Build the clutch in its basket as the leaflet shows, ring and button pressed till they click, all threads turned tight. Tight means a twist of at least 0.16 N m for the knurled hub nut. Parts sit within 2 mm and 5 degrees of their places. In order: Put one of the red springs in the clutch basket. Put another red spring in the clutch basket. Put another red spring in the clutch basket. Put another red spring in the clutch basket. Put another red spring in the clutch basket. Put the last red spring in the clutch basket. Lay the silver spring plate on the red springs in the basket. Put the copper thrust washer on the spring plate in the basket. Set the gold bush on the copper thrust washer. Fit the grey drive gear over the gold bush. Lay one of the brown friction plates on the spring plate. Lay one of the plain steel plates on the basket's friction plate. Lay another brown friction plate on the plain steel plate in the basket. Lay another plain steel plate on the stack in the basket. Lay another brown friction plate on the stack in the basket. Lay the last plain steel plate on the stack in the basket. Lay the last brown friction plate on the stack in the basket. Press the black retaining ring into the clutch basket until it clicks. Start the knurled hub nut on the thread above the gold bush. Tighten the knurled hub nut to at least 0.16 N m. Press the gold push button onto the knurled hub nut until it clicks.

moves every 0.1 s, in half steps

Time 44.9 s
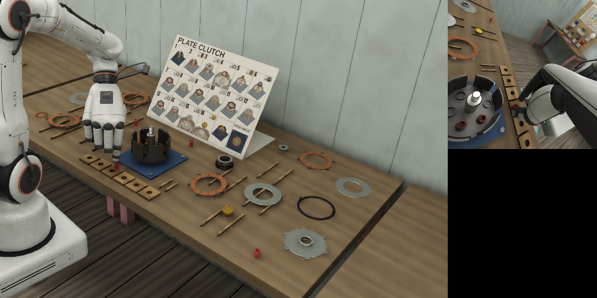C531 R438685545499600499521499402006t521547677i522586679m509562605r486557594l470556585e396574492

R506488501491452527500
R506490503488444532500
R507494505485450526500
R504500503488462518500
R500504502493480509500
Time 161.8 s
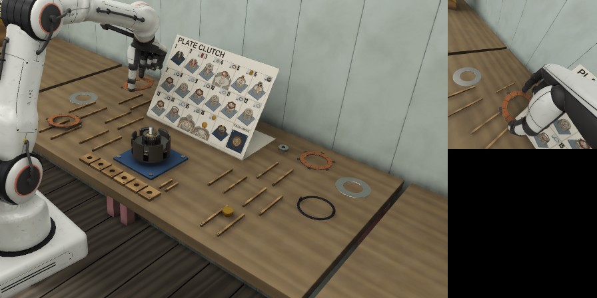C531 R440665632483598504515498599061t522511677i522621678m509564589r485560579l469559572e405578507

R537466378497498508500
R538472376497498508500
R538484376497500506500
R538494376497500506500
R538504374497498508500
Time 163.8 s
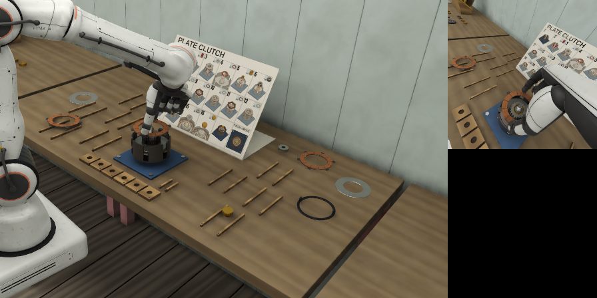C531 R460670565469595504514501599061t522511677i522621678m509564589r485560579l469559572e396573483

R500534498
R500522498502502500500
R500512498
R500508498
R500504500
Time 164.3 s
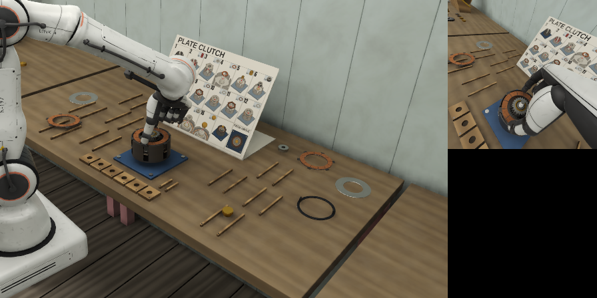C531 R460676565469595505515500599061t522511677i522621678m509564589r485560579l469559572e398573484

hold
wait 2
R500500498t500511500i500490500m500499501r500500501l500500501
Rt500505500i500496500m500498507r500500504l501500504
Rt500498500i500503500m500498514r500497512l501499507
R500496498t500496500i500506500m500500511r500499508l501497506
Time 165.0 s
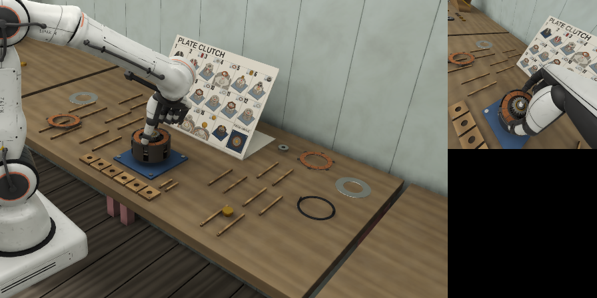C531 R460677565469595505515500599060t522511677i522621678m509562596r486559584l469559576e398573484

R500494498t500495500i500507500m500500509r500499504l500498504
R500490500i500504500r500500503l500500502
R498482500l501500502
R498472498i500499500r500500503l501500502
R500466498r500500502l500500502
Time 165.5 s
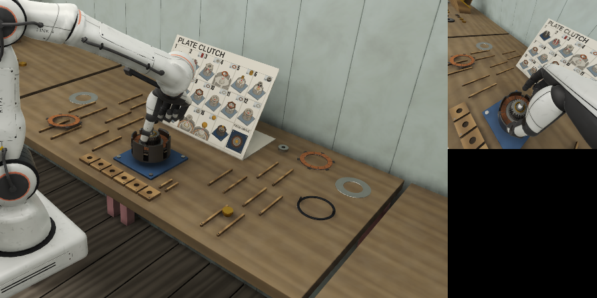C531 R460673565469595505515500599067t522506677i521627678m509562605r486558592l469557581e397573483

R500468498r500499502l500500502
R500480500
Rl501499501
Rl501499501
Rl501499501
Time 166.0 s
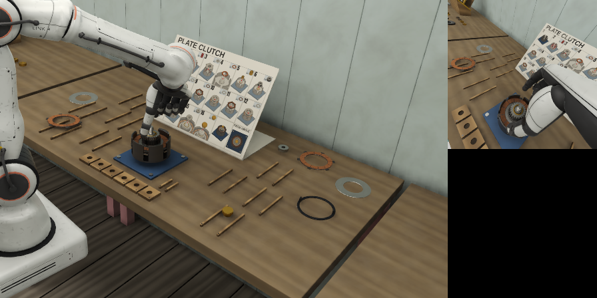C531 R460669565469595505515500599067t522506677i521627678m509562605r486557594l470556584e395573482

hold
hold
B500496500
B501485500
B502469500
B502456500
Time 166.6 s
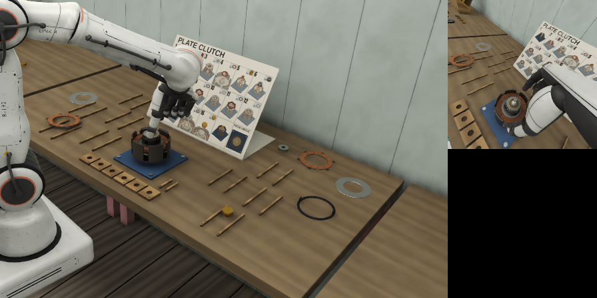C531 R467669559469595504515500599067t522506677i521627678m509562605r486557594l470556584e400573478

B503448500
B503445500
B503449500
B502459500
B501473500
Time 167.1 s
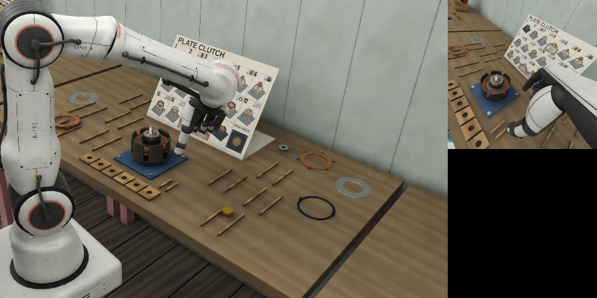C531 R486669542469595505515500599067t522506677i521627678m509562605r486557594l470556584e421573460

B501489500
hold
hold
hold
hold
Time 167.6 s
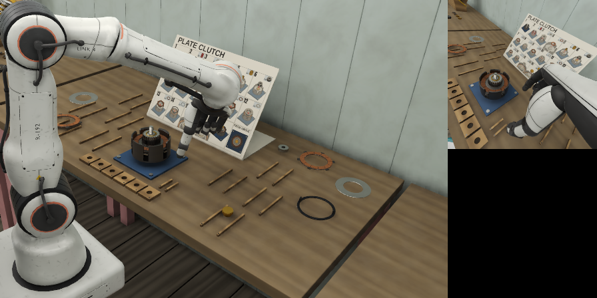C531 R488669541469595505515500599067t522506677i521627678m509562605r486557594l470556584e423573459

hold
hold
R482496518t500504500i500497500
R463492543
R442488566i500497500
R428488584t500499500i500501500
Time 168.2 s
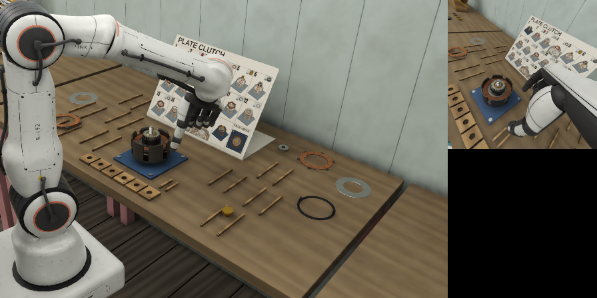C531 R481668549469595504515501599062t522509677i522624678m509562605r486557594l470556584e421573458

R419488593502500502500t500503500i500496500m500500499r500500499l500500499
R419490593t500501500i500499500m500500501r500501500l500500501
R419490593m500500501r500501500l500500501
R416490598t500507500i500494500m500500498r500500498l501500499
R419492593504502501500t499500500i500499500m499500500r500499500l501500500
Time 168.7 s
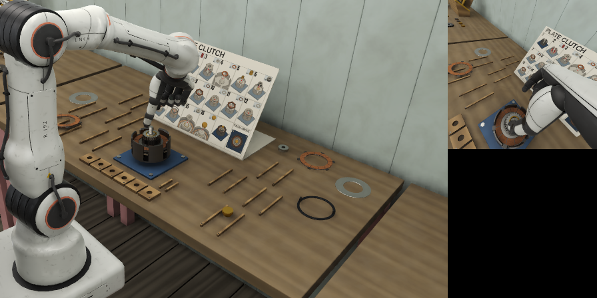C531 R459665576468595503514502599059t522511677i522621678m509562605r486558593l469556584e422573461

R419496593t500505500i500495500m500500498r500500498l501500499
R419500593t500497500i500503500m500500502r500500501l500500501
R418504595504500501500m500500501
R418508595504500503500
R418512595
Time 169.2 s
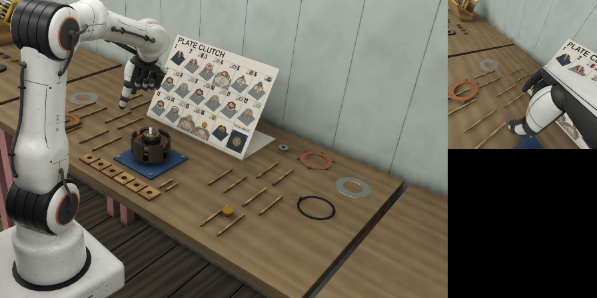C531 R437666602467594503514502599059t522512677i522621678m509562605r486557594l470556584e425575474

R419516593
R419518591
R421522591504502501500
R421526591504502503500
R423530589
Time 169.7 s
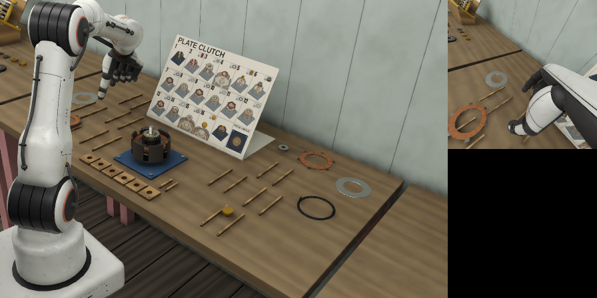C531 R415673627466594503514502599059t522511677i522621678m509562605r486557594l470556584e424582495

R421532591
R419534591
R423534589
R425534588
R430532582504502503500
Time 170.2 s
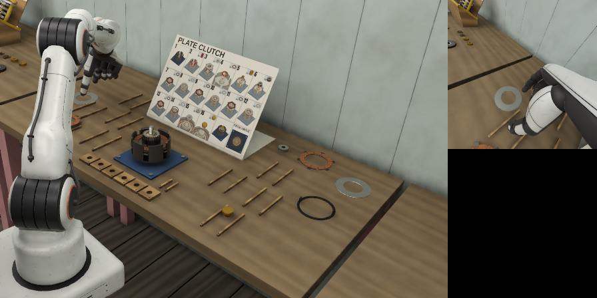C531 R394682653466594503514502599059t522511677i522621678m509562605r486557594l470556584e418597517

R444526564
R460522546
R479512523
R495504507
hold
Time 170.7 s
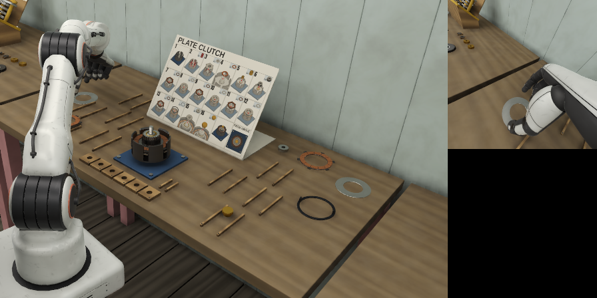C531 R385688664465593504515501599059t522511677i522621678m509562605r486557594l470556584e414607526

hold
R502520498
R504540498
R504540498
R502524498
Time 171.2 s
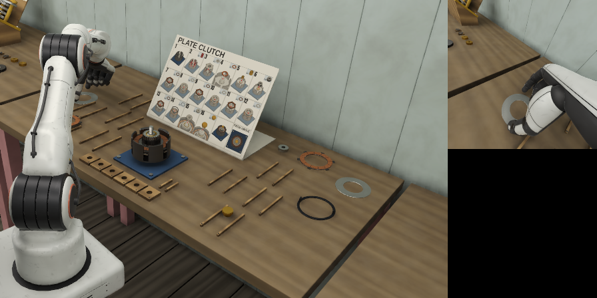C531 R386694664465593504515501599059t522511677i522621678m509562605r486557594l470556584e414609527

R500512498
R499508496
hold
Rt500503500i500497500
Rt500508500i500492500m500500496r500501497l501500497
Rt500513499i501488499r500500496l501501496
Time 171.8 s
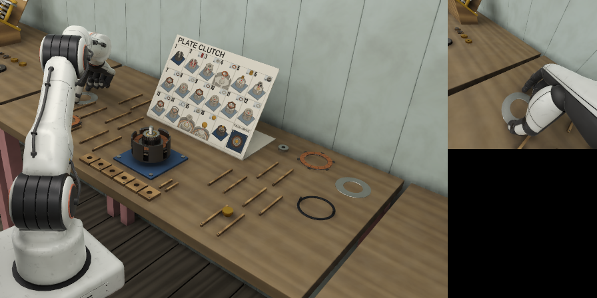C531 R386696664464593505515501599059t522511677i522621678m509562605r486557594l470556584e414609528

Rt500513499i501488499m500500495r500500496
Rt499513499i500489499m500500495r500500496l501501496
Rt499514499i500488499r500500496
Rm501500496r500501496l501501497
Rm501500496r500501496l500501497
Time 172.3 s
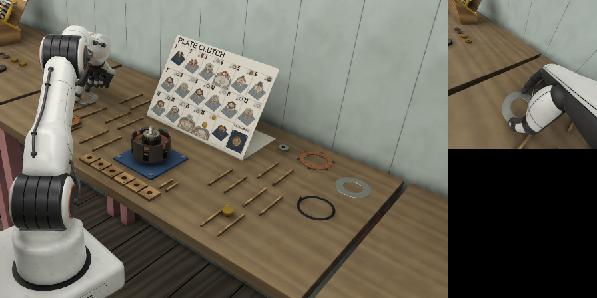C531 R385696664464593505515501599049t522518677i522614678m509562597r486557586l470557578e414609528

Rm500500496r500501496l500501497
R502500498m500500496r499501496l500501497
R502494498m500500496r499501496l500501497
R502478498
R503464492t500513499m500502498r500502498
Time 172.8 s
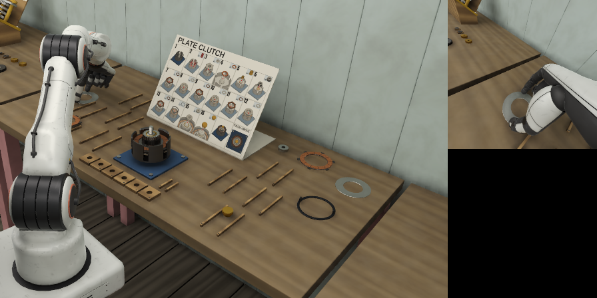C531 R386696664464593505515501599049t521518677i521614678m509562591r486559581l469559573e415609527

R522460467
R546466438
R564466417500500498500
R572466404
R574466400498498498500
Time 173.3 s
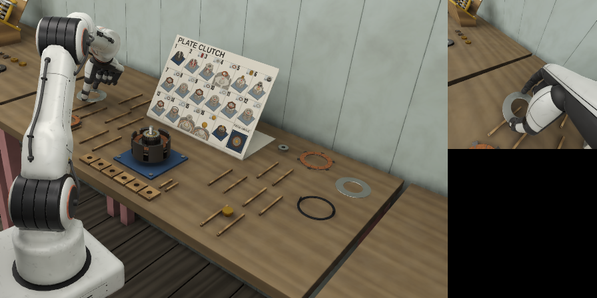C531 R398686647465594506516499599050t521518677i521614678m509564590r486560580l469559573e419593512

R575468397
R575468397
R574468400496498499500
R574468400496498497500
R575468397
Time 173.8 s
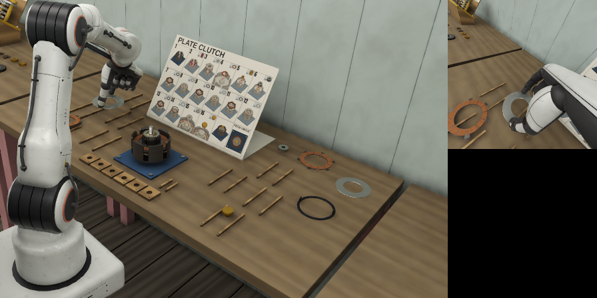C531 R419677619467594507516499599050t521518677i521614678m509564590r486560580l469559573e424579488

R576466399
R576466399496498499500
R574468400
R574468400496498499500
R577468397496498497500
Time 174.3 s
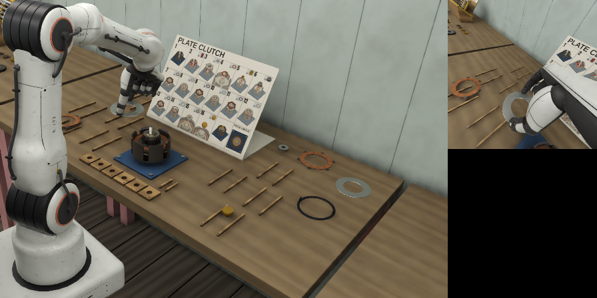C531 R439669592468594507516498599050t521518677i521614678m509564590r486560580l469559573e422574465

R576468399
R574470404
R571474408496498499500
R553492429
R534510453
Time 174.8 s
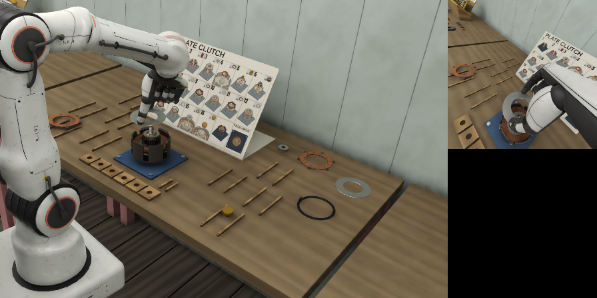C531 R458663568469595507516498599050t521518677i521614678m509564590r486560580l469559573e416573453

R517514478
hold
hold
R500500500498498498500
hold
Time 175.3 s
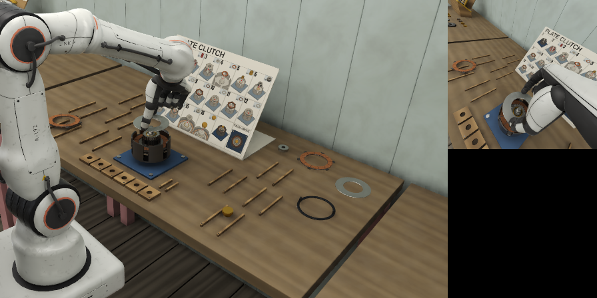C531 R460665565469595504515500599050t521518677i521614678m509564590r486560580l469559573e416573454

hold
R500512498
R500528498
R498540498
R500542498
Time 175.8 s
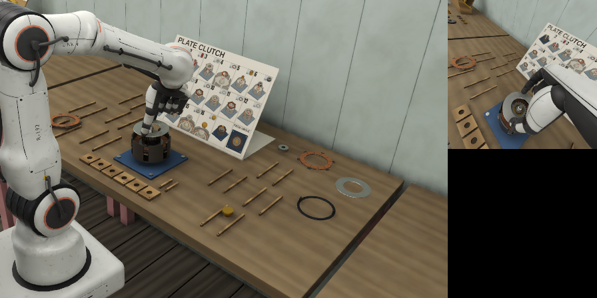C531 R460670565469595504514500599050t521518677i521614678m509564590r486560580l469559573e418573455

R500532498
R500520498500502498500
R500510498
R500506498
hold
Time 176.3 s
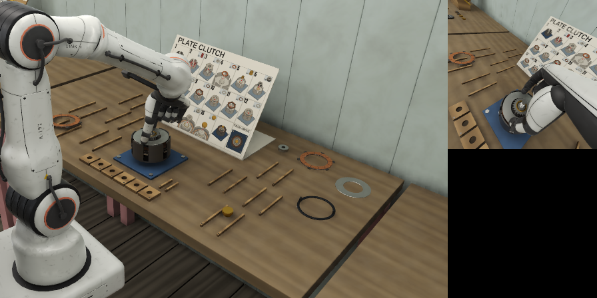C531 R460676565470595504515501599050t521518677i521614678m509564590r486560580l469559573e419573457

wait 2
R500500500t501512499i501490499r499501500
R500502500t500505500i500496500m500498506r500498503l500500504
R500500498t500499500i500502500m500498512r500497509l502496507
R500498498t500497500i500505500m500501511r500497512l501498506
R500496498t500496500i500506500m500500509
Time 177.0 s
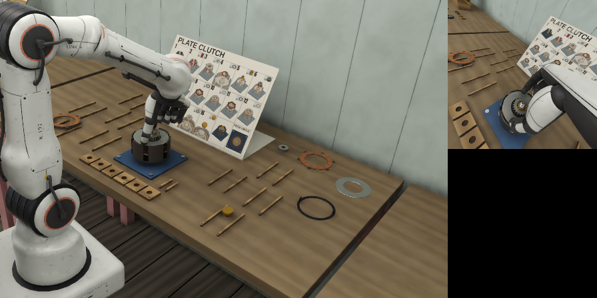C531 R460676565470595504515501599049t521518677i522614678m509562600r486557588l470556579e419573457

R500490500t500495500i500506500m500499505r500500506l500499502
R500482500i500505500l500500502
R506474497500504500500t500498500l500500502
R536478495500526498500t500493500i500506500l500500503
R568486493497548494500t500491500i500509500
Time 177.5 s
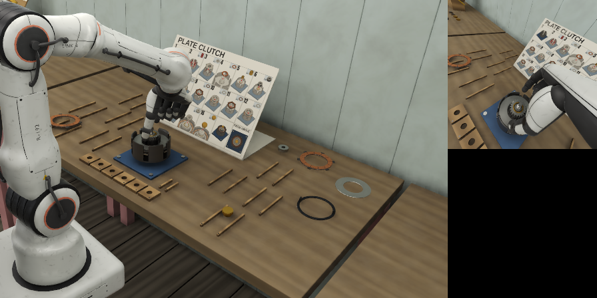C531 R463672565472596506523501597059t521512677i522622678m509561605r486557594l469556582e417573454

R578494492495554495500
R576496492493554495500l501500501
R580498496493554493500
R591498498495552493500
R603500501495550495500
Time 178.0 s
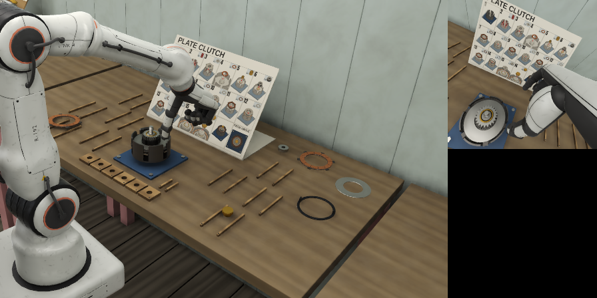C531 R485671564479597514567504574070t521504677i522629678m509561605r486557594l470556584e417573454

R615504501495546495500
R617508503498536496500
R622510506500528498500
R624514508500522498500
R622514508502516498500
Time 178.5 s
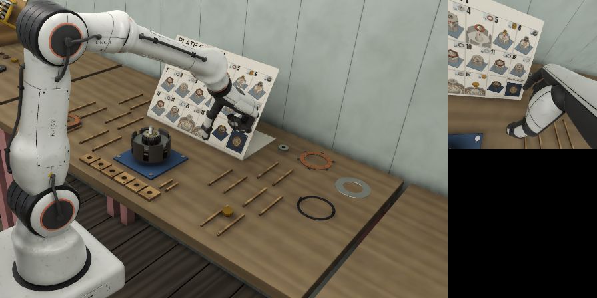C531 R518674566484597518587506548070t521504677i522629678m509561605r486557594l470556584e431575468

R622514508504512498500
R620516511504512498500
R621518513504514498500
R621518515501518496500
R617518515499522494500
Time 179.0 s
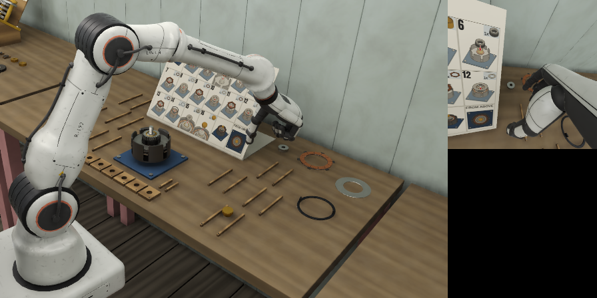C531 R551678569485597521593506537070t521504677i522629678m509561605r486557594l470556584e452583481

R616520521497528492500
R614522526493532491500
R605522529489536489500
R592520528487540490500
R572520525489534489500
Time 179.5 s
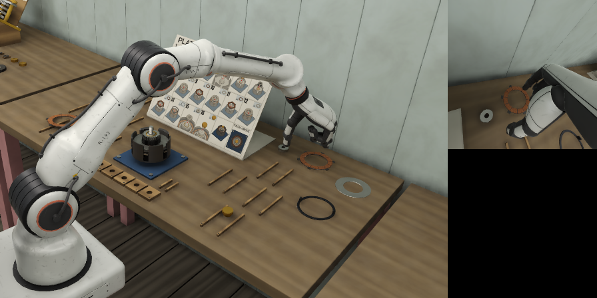C531 R578683575494598517599504512070t521504677i522629678m509561605r486557594l470556584e471602496

R555522521489524491500
R532518512493514495500
R511510505498506496500
hold
hold
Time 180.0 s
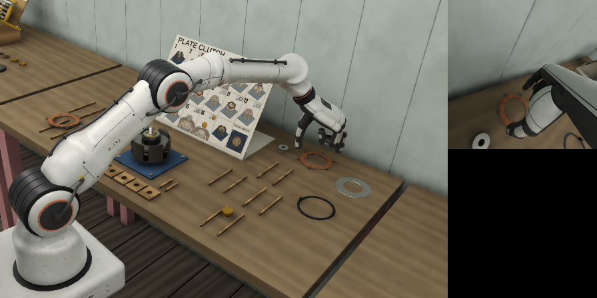C531 R589688579500599511600501496070t521504677i522629678m509561605r486557594l470556584e476612503

hold
hold
R498500500
hold
hold
hold
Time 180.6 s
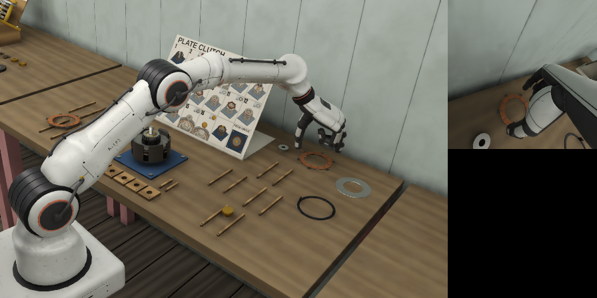C531 R589688579500599511600500496070t521504677i522629678m509561605r486557594l470556584e476612503

R500520498
R500538500500498500500
R500540500
R500524498
R498512496
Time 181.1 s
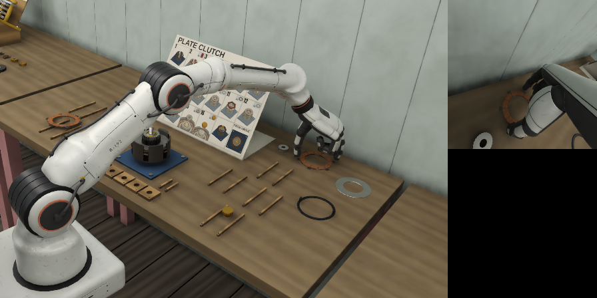C531 R589695579500599511600500497070t521504677i522629678m509561605r486557594l470556584e477614503

R498508498
hold
hold
hold
Rt500505500i500494500
Rt500510500i500488500
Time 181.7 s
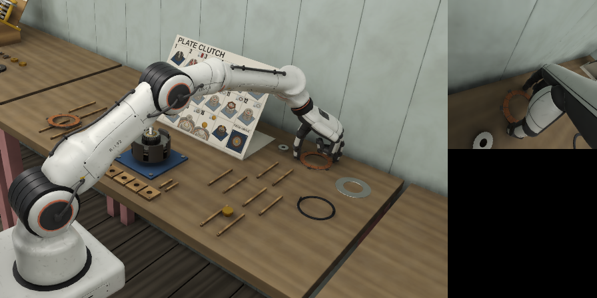C531 R589696579500599511600500497068t521505677i522627678m509561605r486557594l470556584e477614503

Rt500511500i500487500
Rt500511500i500487500
Rt500499500i500499500
Rt500504500i500494500m500500499r500500498l500500499
Rt500509500i501489500m500500496r500500496l500500496
Rt500513500i501486500m500499495r500500496l501501496
Rm500500495r500500496l501501496
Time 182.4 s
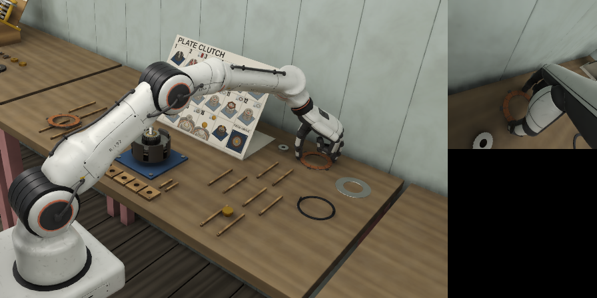C531 R589696579500599511600500497059t522511677i522621678m509561601r486557590l470556580e477614503

Rm500500495r500500496l501501497
Rm500500495r500500496l501501497
Rm500500496r500501496l500501497
Rm500500496r500501496l500501497
R498500498m500500496r500501496l500501497
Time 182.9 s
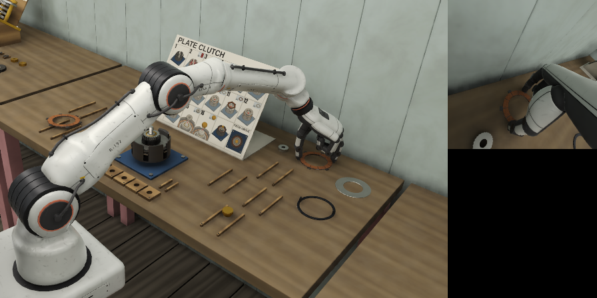C531 R589696579500599511600500497059t522511677i522621678m509561594r486558584l470558575e477614503

R498496498
R498482498m500501497r499501497l500501497
R500458498
R485446492504496499500
R459454477508488499500m500502499r500502498
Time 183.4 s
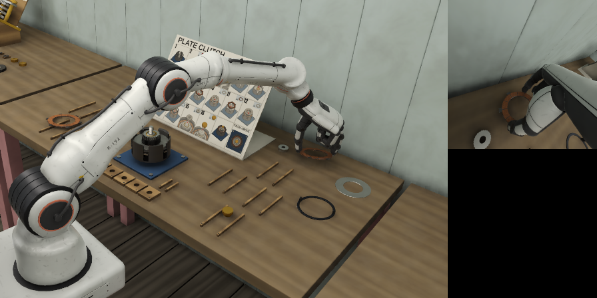C531 R587688578500599513600500499060t522511677i522621678m509562590r486559581l469559572e475611502

R437460466512482500500
R424460459514478502500
R414460457516478502500
R404460456514484502500
R394458459513492504500
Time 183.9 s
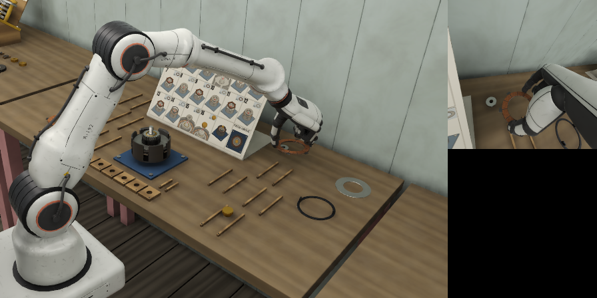C531 R564678568498597526599498516061t522510677i522621678m509564589r486560579l469559572e457587485

R385460468509504507500
R382464475505516509500
R383470483499526510500
R385472487495534511500
R384474491495540509500
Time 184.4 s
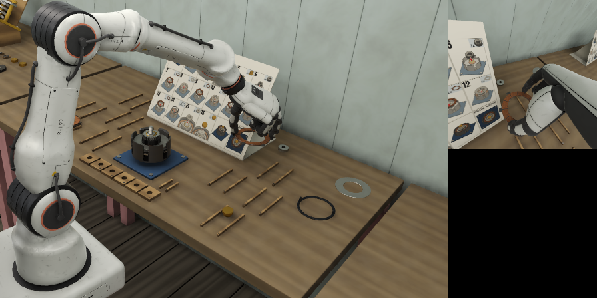C531 R532669563499595530600503493061t522511677i522621678m509564589r486560579l469559572e434576471

R378474494495542509500
R374478496495542509500
R375482498495538507500
R375484502497534504500
R375488504497530504500
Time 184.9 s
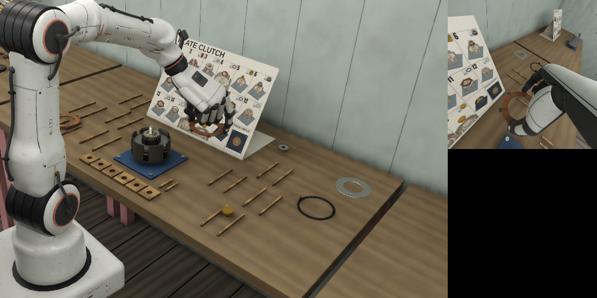C531 R499664562508596528590505457061t522510677i522621678m509564589r486560579l469559572e422573464

R378492506498524502500
R376496506498522498500
R376496508498518496500
R382498509498516496500
R404504506498514498500
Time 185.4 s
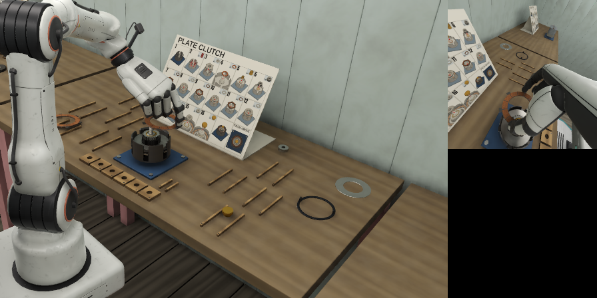C531 R467663564518595525580500440061t522510677i522621678m509564589r486560579l469559572e419573464

R432510505498510500500
R466508502
R488504502
R500502500
hold
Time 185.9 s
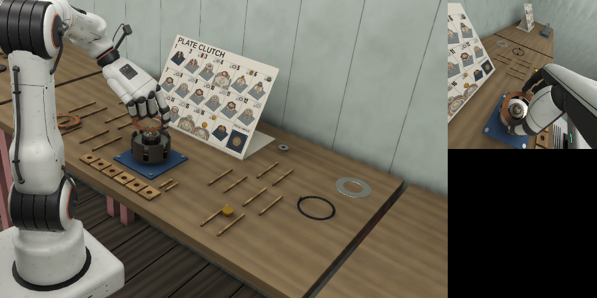C531 R461665564519595524578500438061t522510677i522621678m509564589r486560579l469559572e419574468

hold
R500498498
hold
R502504498498500500500
R508516497494502503500
R512528496493502505500
